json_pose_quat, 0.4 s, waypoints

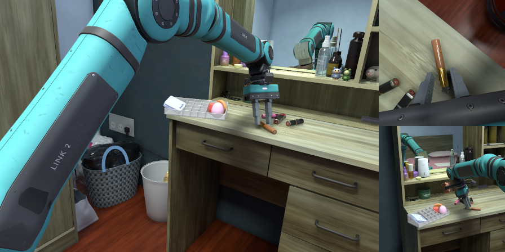R 760 556 22, 4 -36 -93, -99 -13 0, 32. Camera 339 -283 296, 19 93 -32, 98 -18 5
{"arm": {"position": [0.760, 0.556, 0.022], "rotation": [0.121, 0.738, -0.650, 0.137], "gripper": 0.032}}

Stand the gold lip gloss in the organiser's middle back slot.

{"arm": {"position": [0.759, 0.563, 0.017], "rotation": [0.220, 0.706, -0.623, 0.254]}}
